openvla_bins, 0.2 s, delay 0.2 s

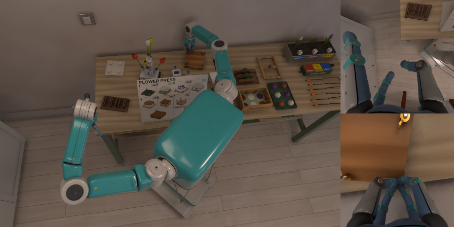R 135 -470 1733, -4 45 89, -68 -67 31, 2, tips 0 -7 121, 9 0 122, 0 8 122, -8 0 122. L -375 36 1061, -29 23 93, 64 -67 37, 24, tips 0 19 123, 94 0 110, 0 -18 123, -96 0 108. Base. Camera 1390, 4 -45 -89

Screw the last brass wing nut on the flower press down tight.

128 120 111 128 128 128 67 128 114 130 145 128 131 128 146 131 110 128 131 128 128 128 128 128 128 48 128 128 128 128 128 128 128 128 128 128 128 128 128 128 128
